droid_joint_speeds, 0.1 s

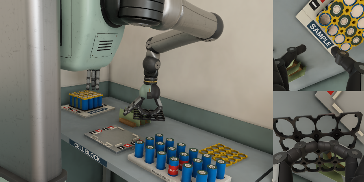R joints 83 15 -106 92 -72 -8 44, 484 -37 94, 0 0 -100, -55 84 0, 0, tips 0 -9 129, 23 104 128, 0 4 130, -23 103 129. L joints 101 49 -123 92 -65 6 -9, 548 347 156, 0 0 -100, 78 62 0, 47, tips 0 34 145, 23 -100 132, 0 -32 147, -23 -100 132. Torso joints 885. Base. Camera -562 -641 511, 81 52 -25, 55 -83 5

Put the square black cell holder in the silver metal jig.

[0.07, -0.16, -0.20, 0.28, 0.11, -0.04, 1.12, 1.00, 0.000, 0.000, 0.000, 0.000, 0.000, 0.000, 0.000, 0.000, 0.000, 0.000, 0.000, 0.000, -0.02, -0.01, 0.00, -0.01, 0.02, -0.01, 0.00, 0.63, 0.000, 0.000, 0.000, 0.000, 0.000, 0.000, 0.000, 0.000, 0.000, 0.000, 0.000, 0.000, 0.010, 0.000, 0.000, 0.00]
